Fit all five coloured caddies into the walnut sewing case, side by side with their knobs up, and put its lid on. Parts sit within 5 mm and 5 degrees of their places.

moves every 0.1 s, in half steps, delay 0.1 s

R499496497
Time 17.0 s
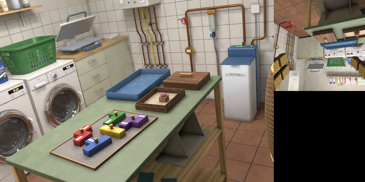C521 R644578557449551570420502440132e663441491

R492498497501496498500
R479500499499488497500
R461504498501478496500
R442506501500470493500
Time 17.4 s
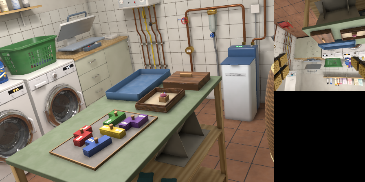C521 R641579557447551567423503436132e663442491

R432506498501464491500
R427504498500462488500
R428504496502460489500
R429502495502460489500
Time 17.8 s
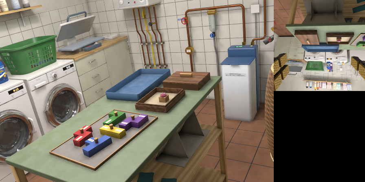C521 R628580558435555553441508419132e658442496

R432500491502460489500
R436496489502460489500
R437496487502460489500
R439496487505462489500
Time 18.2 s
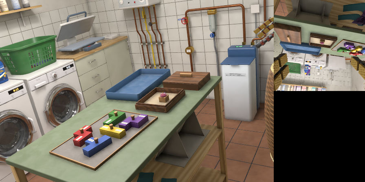C521 R614581557428560534467513407132e651441501

R440498485505462489500
R443498484505462489500
R445498486505460489500
R446496484506462487500
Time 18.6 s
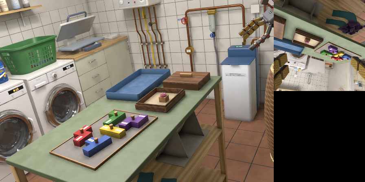C521 R602581555426565516494517402132e644440503

R446496484508462488500
R447496482508462488500
R449498483508462488500
R450496484509462489500
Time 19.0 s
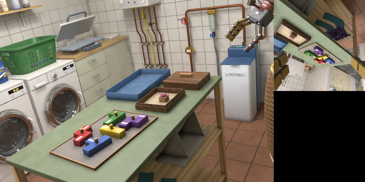C521 R592581552430572500522521405132e636439504

R452496486509462489500
R452496486511462490500
R452496486511462490500
R452498486511462490500
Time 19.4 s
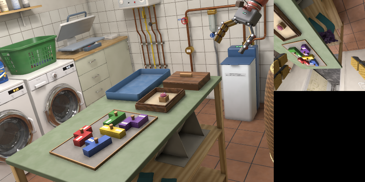C521 R582581550438577487548525416132e628438505

R451498487512464489500
R450498489514464490500
R450496489514464490500
R451496487513462492500
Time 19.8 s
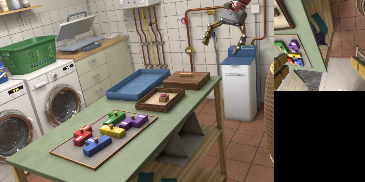C521 R572582548448583479570527434132e620438504

R450496489514462493500
R447496489516464494500
R444496490516464494500
R444496490516464494500
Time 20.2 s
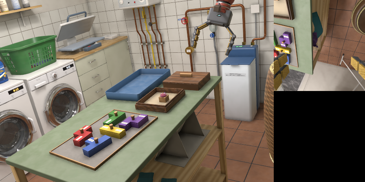C521 R561582546460588475586527457132e612437503

R443498489516464494500
R440498490518464495500
R438496488517464497500
R437496487518464498500
